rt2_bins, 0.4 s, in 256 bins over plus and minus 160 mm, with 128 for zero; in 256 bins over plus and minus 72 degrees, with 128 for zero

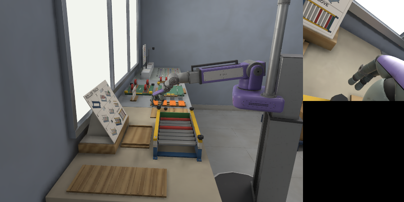R 656 164 128, 0 0 -100, 99 -15 0, 34, tips 7 29 117, 24 78 123, 6 78 123, -9 32 78, -18 32 70. Base. Camera 219 1639 633, 30 -91 -29, -95 -31 1

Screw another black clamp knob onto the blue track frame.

0 141 144 128 128 128 128 110 133 123 128 128 128 128 128 128 128 128 128 128 128 128 128 128 128 128
